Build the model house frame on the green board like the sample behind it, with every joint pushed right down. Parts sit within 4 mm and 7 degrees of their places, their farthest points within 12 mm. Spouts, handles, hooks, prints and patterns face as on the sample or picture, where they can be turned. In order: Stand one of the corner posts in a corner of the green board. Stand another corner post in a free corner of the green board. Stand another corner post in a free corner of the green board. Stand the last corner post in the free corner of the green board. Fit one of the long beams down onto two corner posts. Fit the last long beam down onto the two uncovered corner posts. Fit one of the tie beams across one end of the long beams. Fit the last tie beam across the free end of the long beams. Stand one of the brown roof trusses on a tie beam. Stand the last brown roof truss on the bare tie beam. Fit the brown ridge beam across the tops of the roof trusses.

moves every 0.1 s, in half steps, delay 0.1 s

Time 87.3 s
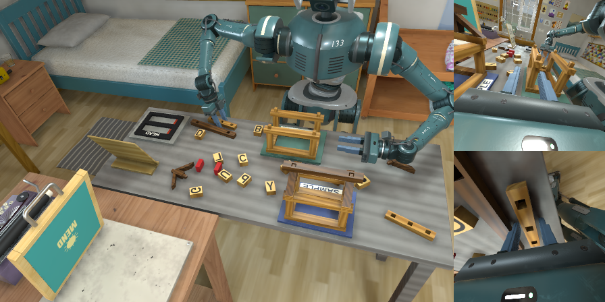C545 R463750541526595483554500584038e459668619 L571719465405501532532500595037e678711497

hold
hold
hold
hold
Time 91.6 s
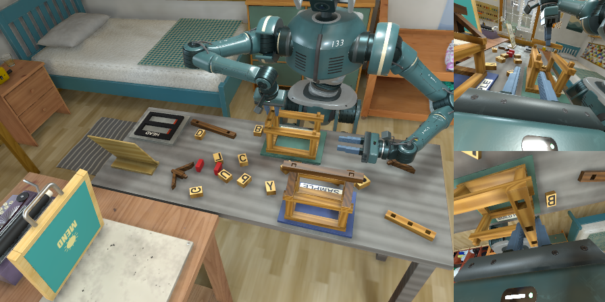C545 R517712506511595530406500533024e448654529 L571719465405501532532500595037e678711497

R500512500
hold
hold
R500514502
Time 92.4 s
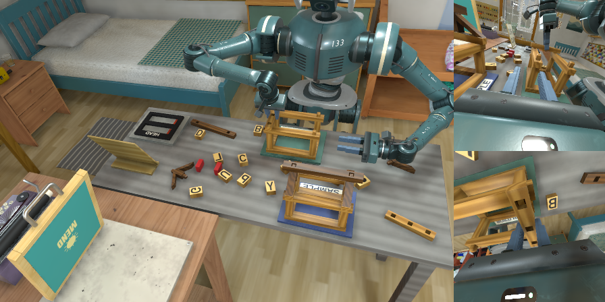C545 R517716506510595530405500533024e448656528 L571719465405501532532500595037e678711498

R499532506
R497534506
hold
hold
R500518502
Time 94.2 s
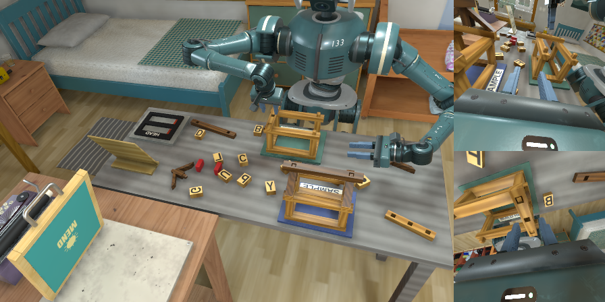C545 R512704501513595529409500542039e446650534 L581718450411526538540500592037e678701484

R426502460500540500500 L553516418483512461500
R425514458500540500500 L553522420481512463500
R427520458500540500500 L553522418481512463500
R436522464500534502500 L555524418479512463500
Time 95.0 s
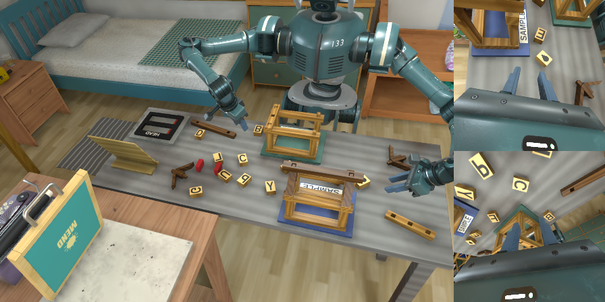C545 R485708485526595520439500579039e442655544 L605727414448578535556500583037e662691462

R491500495 L553528416474512466500
R494500497500500500500 L546532427476510471500
L536534440481508477500
L523534461486506484500
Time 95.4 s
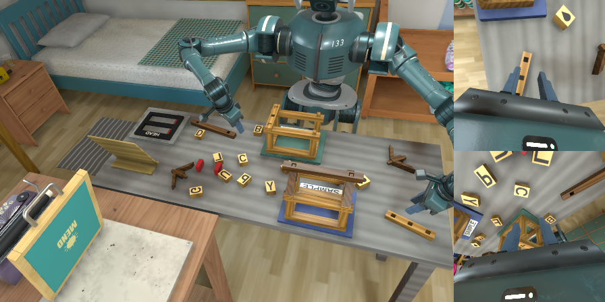C545 R483708484525595519440500580039e441656544 L616732398470592524562500579037e653687455

L511532477491504491500
L503526490495504495500
L501516496
hold
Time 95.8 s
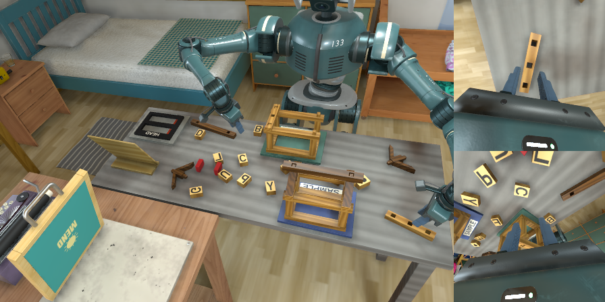C545 R483708484525595519440500580039e441656544 L618738393476595520564500576037e651687455

hold
hold
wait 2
L496514503500498500500
L493526507
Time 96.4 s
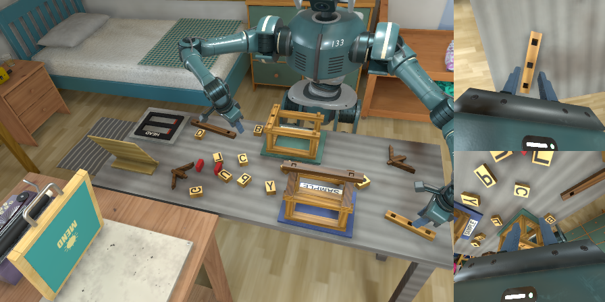C545 R483708484525595519440500580039e441656544 L618739393476595520564500577037e651688455

L491534509
L491538509502500500500
L491536507
L491528507
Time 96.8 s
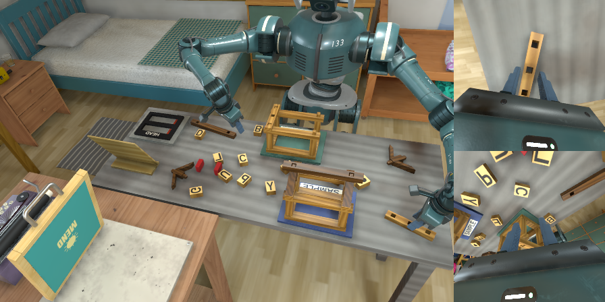C545 R483708484525595519440500580039e441656544 L616746395476595520564500577037e650691456

L495518505
L498512502
hold
hold
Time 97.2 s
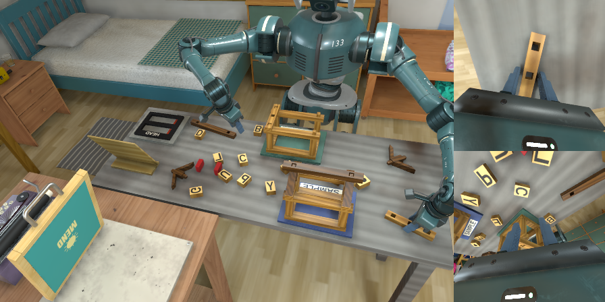C545 R483708484525595519440500580039e441656544 L615750396476595520564500577037e650692456

L500500500
hold
hold
L500500500500500500463
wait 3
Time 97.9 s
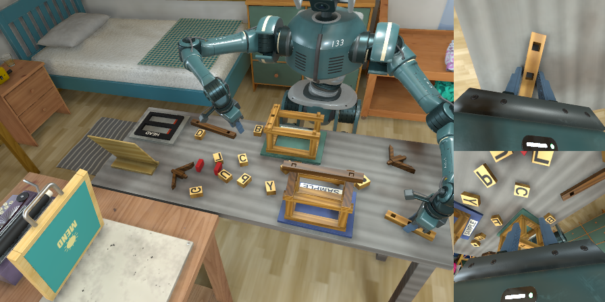C545 R483708484525595519440500580039e441656544 L615750396476595520564500577025e650692456

hold
hold
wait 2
L500484502
L497468508500502500500
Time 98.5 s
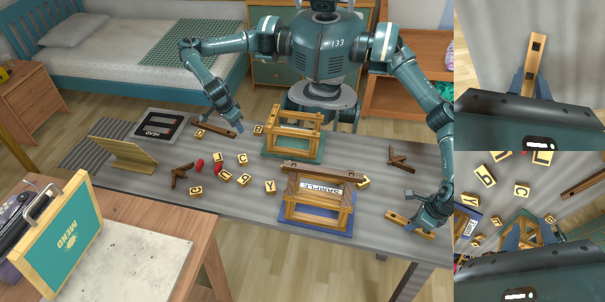C545 R483708484525595519440500580039e441656544 L615749396476595520564499577024e651692456

L487450521500506500500
L477442535500512500500
L467440554500520500500
L457446571500526500500
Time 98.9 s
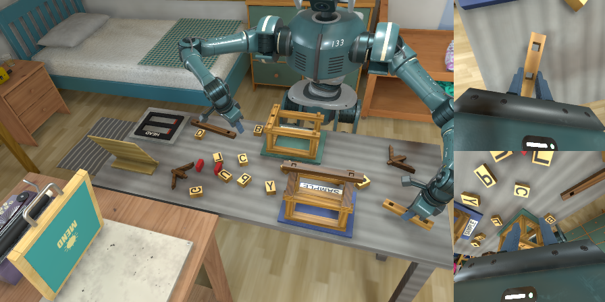C545 R483708484525595519440500580039e441656544 L611737403478595522571500571024e656690458

L451452580502530502500
L449454582502530502500
L449456582502530500500e506488499
L449456582502530500500e503482494
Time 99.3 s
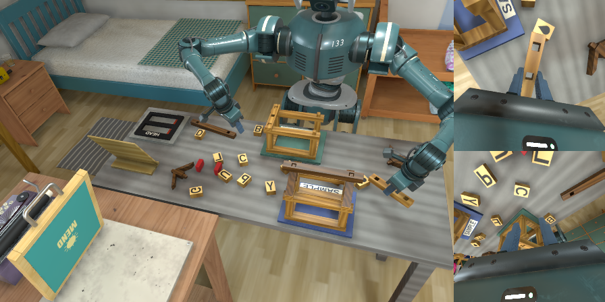C545 R483708484525595519440500580039e442656544 L600727421484595526585500553024e660688460

Re502492500 L449454582502530500500e497474490
L449454582502530500500e492468485
L449454582502530500500e486466482
L447454580502530500500e480466479
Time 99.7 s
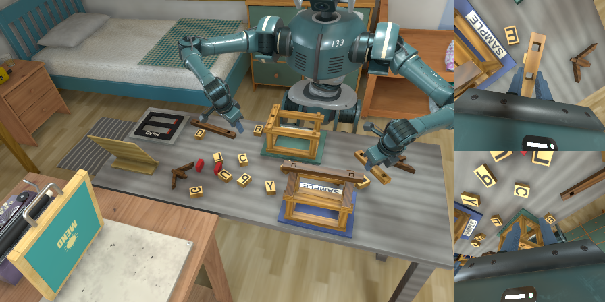C545 R483708484525595519440500580039e442655544 L589717439490595529594500533024e659682457

L447454580502530500500e473462476
L449456582502530500500e465464475
L449460584500530502500e455464474
L447464584500530502500e449466473
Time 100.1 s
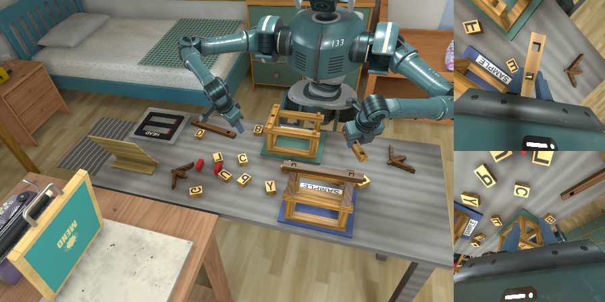C545 R483709484525595519440500580039e442655544 L578708457497595531599500511024e651674452

L447468584502530500500
L447474584502532500500e426474476
L445486586502532500500e420470480
L447500586502532500500e413480485
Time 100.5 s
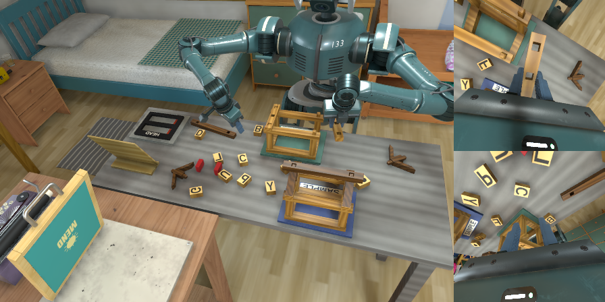C545 R483708484525595519440500580039e442654544 L566703476504595531599500487024e636668446

L454512577502528500500
L462518562500522502500
L473524541500516502500
L483524524500510500500
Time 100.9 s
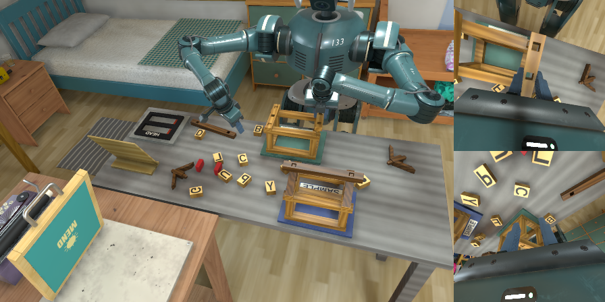C545 R483709484525595519440500580039e442654544 L558706489510595530595500470024e620669445

L493520511
L498512504
hold
L500502500
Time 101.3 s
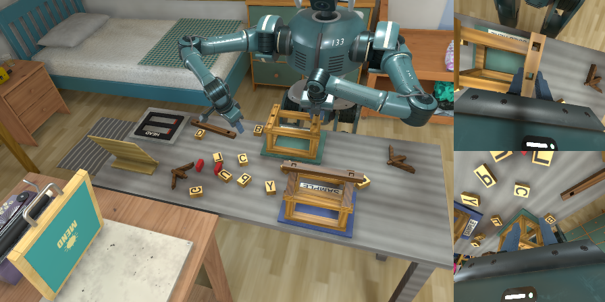C545 R483708484525595519440500580039e442654544 L557709491511595530595500468024e619670445

hold
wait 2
L500504498502500502500
L502510498
L502512498
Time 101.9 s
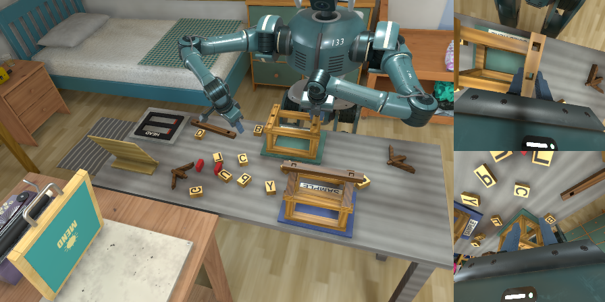C545 R483708484525595519440500580039e442654544 L557711491510595531595501468024e620671445

L500514500
L498514500
L500512500
L500506500
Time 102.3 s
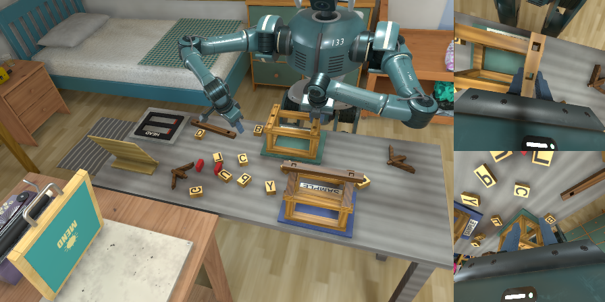C545 R483708484525595519440500580039e442654544 L557713491510595530595501468024e620673446

hold
hold
L500512500
L502522500
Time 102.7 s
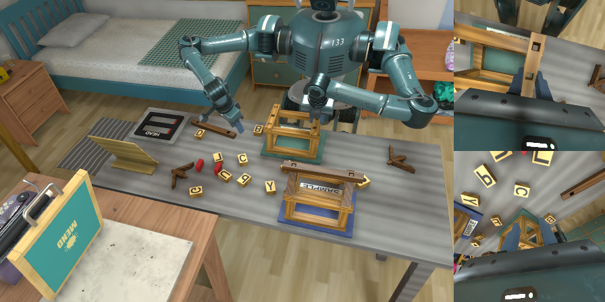C545 R483708484525595519440500580039e442654544 L557714491510595530595501468024e620673446

L502526500
L502528500498500498500
L504528502
L504534502
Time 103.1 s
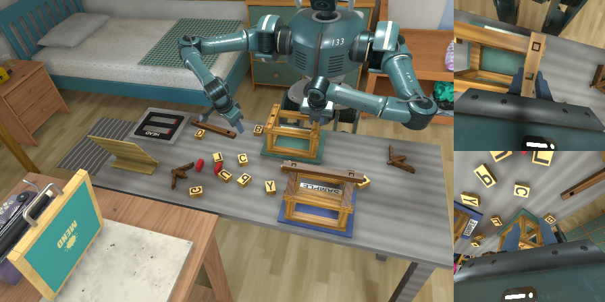C545 R483708484525595519440500580039e442654544 L557717491510595530595500468024e620674446

R500500498 L504536502
hold
hold
L502520500
L500506500502500500515
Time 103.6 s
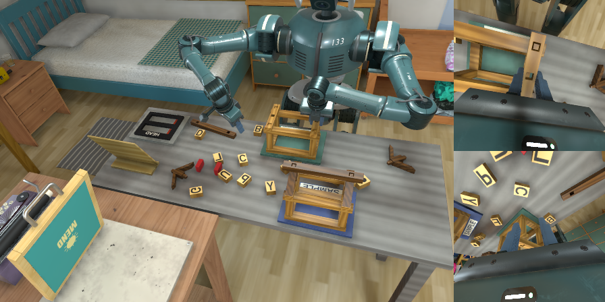C545 R483708484525595519440500580039e442654544 L557717491510595530595500468024e620674446

L500502500
L500498500
hold
hold
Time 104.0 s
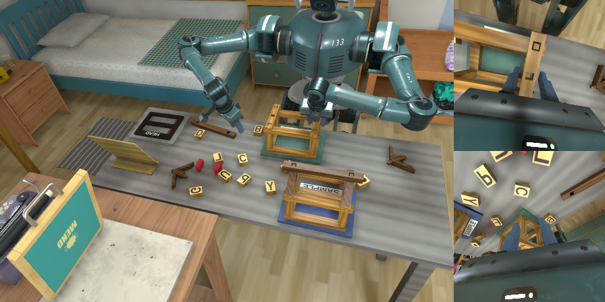C545 R483708484525595519440500580039e442654544 L557717491510595531595500468039e620675446

hold
L501484496
L501468492500502500500
L508450485502508500500
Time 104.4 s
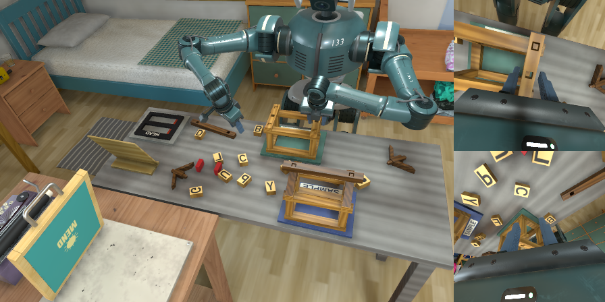C545 R483708484525595519440500580039e442654544 L557713490510595531595500468039e620673446

L521440477506514499500e517466496
L547454466511526493500e537454497
Re500504500 L572480457517538490487e556448501
L585510454520542488500e560458506
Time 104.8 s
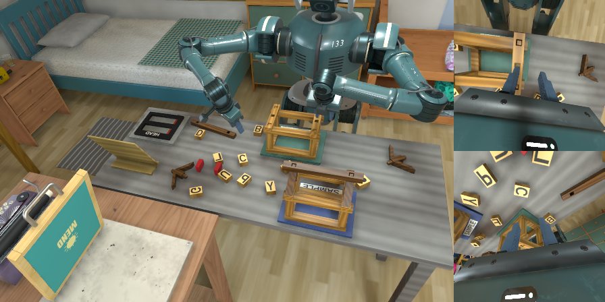C545 R483708484525595519440500580039e442655544 L567704483520591536587500450033e628664445

L584536456518542488500e554474507
L580552458516542488500e537484507
L576558457514540486500e526484505
L576560455512540485500e511476505
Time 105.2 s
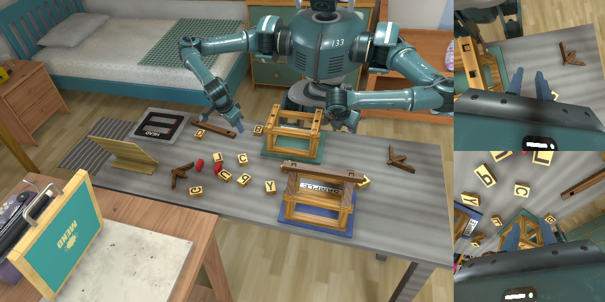C545 R483708484525595519440500580039e442655544 L584714473539584538568501427026e637659447

L576560455510540485500e508486503
L576560455510540483500e506506501
L574560455508538483500
L565556462506534485500
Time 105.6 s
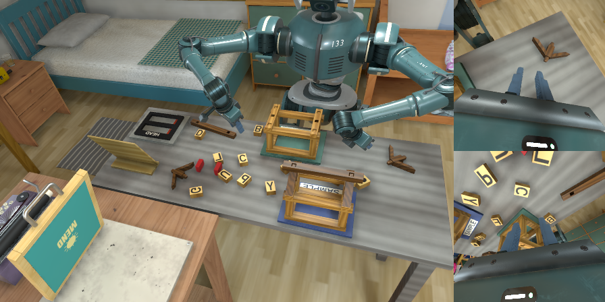C545 R483708484525595519440500580039e442655544 L601727463559575530544501410026e639660447

L552548472504526488500
L536540484503516494500
L523532493500508498500
L512522498500504498500
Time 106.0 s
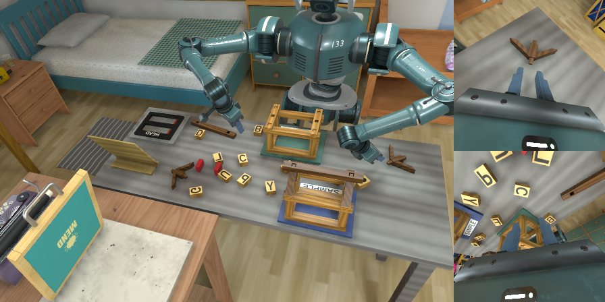C545 R483708484525595519440500580039e442655544 L610736459567571523531501405026e641664447

L506512501
L502506500
hold
hold
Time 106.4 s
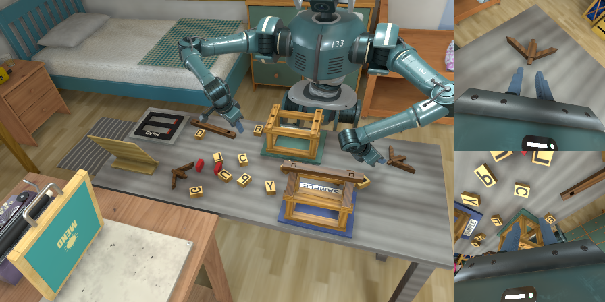C545 R483708484525595519440500580039e442655544 L611738459567570523531501405026e641665447

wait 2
L512512504
L523524507
L533534510
L535536511
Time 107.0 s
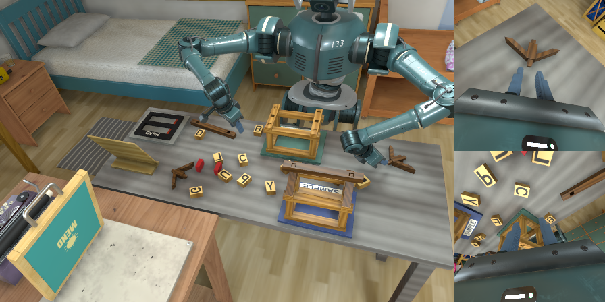C545 R483708484525595519440500580039e442655544 L615742461567570523531501405026e644667448

L533534510
L527528510
L517518506
L510510503
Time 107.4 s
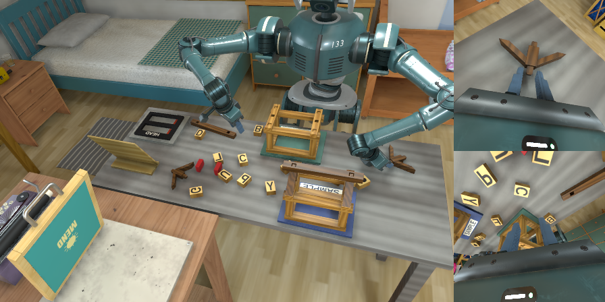C545 R483708484525595519440500580039e442655544 L621748463568570523531501405026e647670450

L504504501
L502502500
hold
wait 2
L500500500500500500474
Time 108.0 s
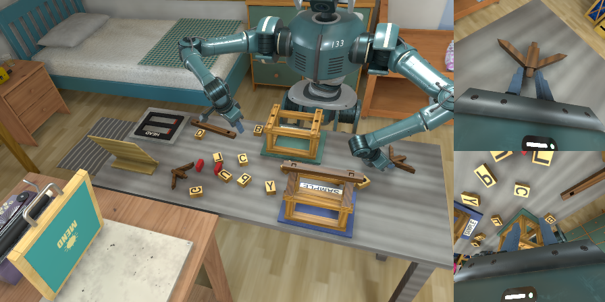C545 R483708484525595519440500580039e442655544 L622749463568570523531501405026e648670450

hold
hold
hold
hold
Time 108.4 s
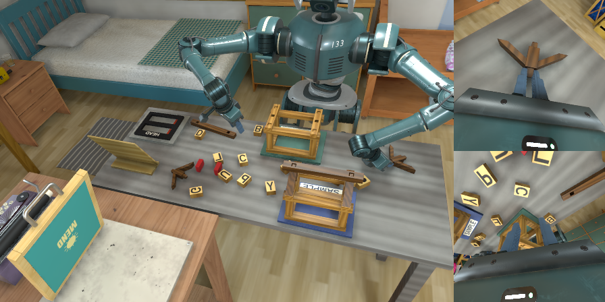C545 R483708484525595519440500580039e442655544 L622749463568570523531501405011e648670450

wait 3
L498484500500500502500
L494466503498496504500
L485450508497486508500
L474440515494474513500e529466510
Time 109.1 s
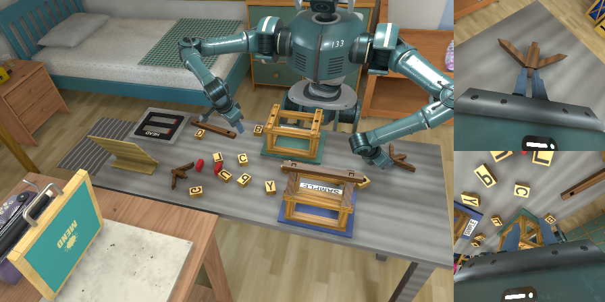C545 R483708484525595519440500580039e442655544 L621744463565572524533501406011e651667451

Re500496500 L461440519490464519500e534464515
L453448522487456525500e536474519
L449454522485452524500e540482521
L449456520483452524500e534480520
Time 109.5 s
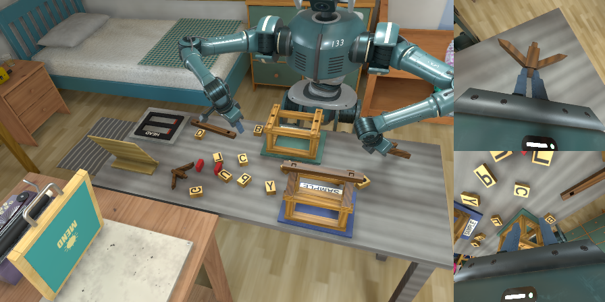C545 R483708484525595519440500580039e442655544 L612732467545583533558500419011e659661455

L449456520479452522500
L447456519477452519500
L449456518476452517500
L450454516476452515500
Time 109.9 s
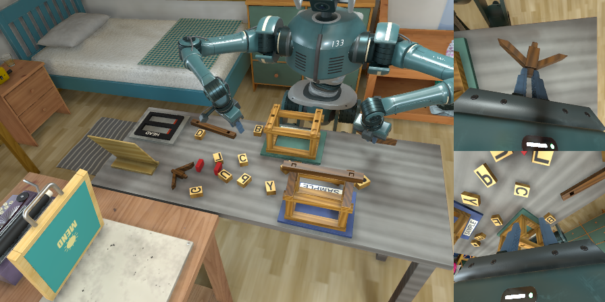C545 R483708484525595519440500580039e442655544 L601722472519594529583500445011e664656458

L450452514474452513500
L450452510472452511500
L446452499471452506500e467454488
L439450492471452504500e446444481
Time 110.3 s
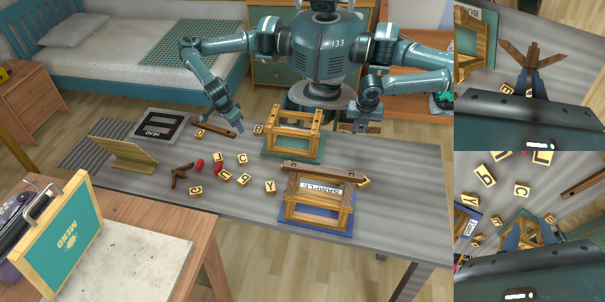C545 R483708484525595519440500580039e442655544 L589712474503599513598500478011e661649457

L440450498471452502500e432440481
L447450507472452500500e423436486
L459452519470452496500e416428493
L470454526471452494500e411424505
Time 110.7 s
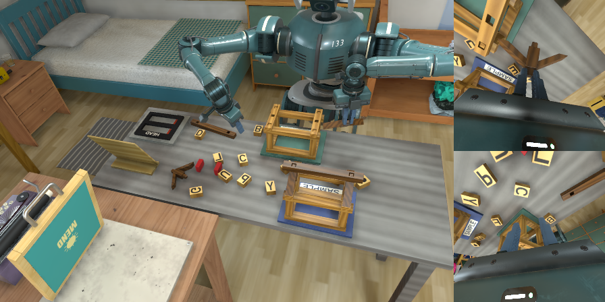C545 R483708484525595519440500580039e442655544 L577701474502600491599500514011e644635454

L476456529471452492500e407424516
L480460528473450488500e404426528
L475464525475450487500
L467468520476452485500
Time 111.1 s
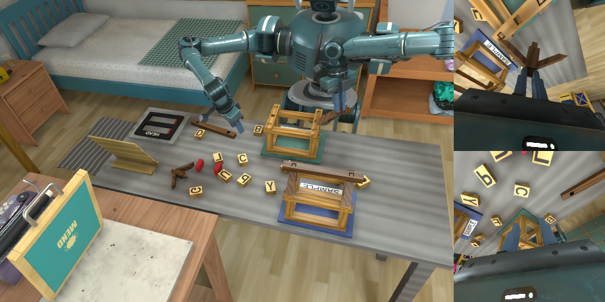C545 R483708484525595519440500580039e442655544 L572692481516595472587499549011e622619460

L465476518476452481500
L465484518478450479500
L467492520481452477500
L467502522483454478500
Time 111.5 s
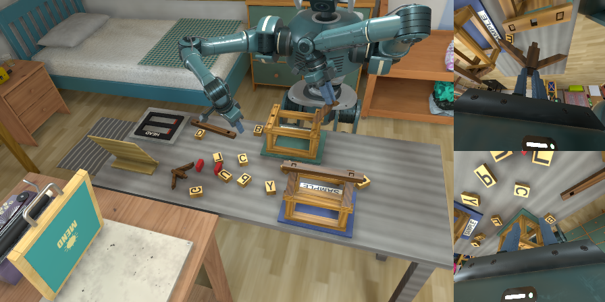C545 R483708484525595519440500580039e442655544 L564687485542585467563499577011e599613469

L471510520485458478500
L476514517488466480500e430514529
L482520514494474487500e449516520
L489522511497482492500e464518510
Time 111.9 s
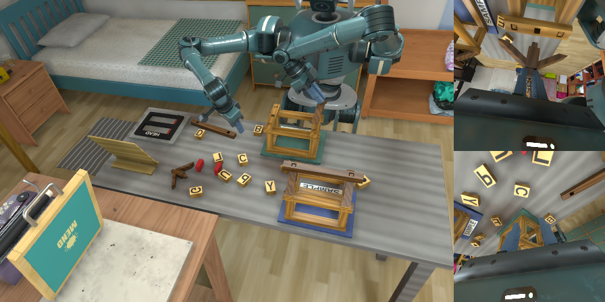C545 R483708484525595519440500580039e442655544 L558689489563573474538500593011e584616476

L495518505499492496500e479514503
L498512502e492506501
L500506500500500500500
hold
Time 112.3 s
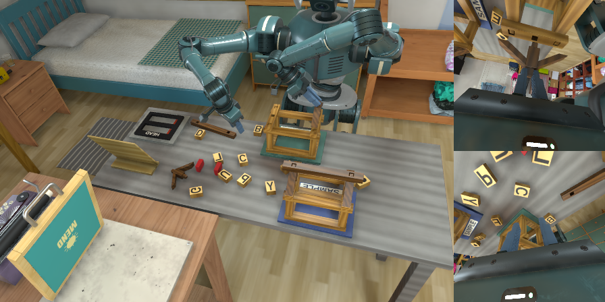C545 R483708484525595519440500580039e442655544 L557692490567571477532500595011e581617476

hold
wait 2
L498506498
L499510496498498500500
L498512498
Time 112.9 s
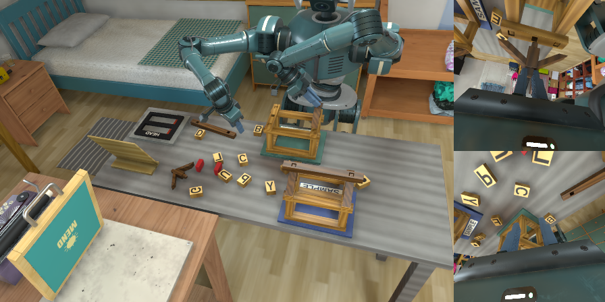C545 R483708484525595519440500580039e442655544 L557693490567571478532500595011e580618476

L500512500500500500500
L500514500
L500512500
L500506500
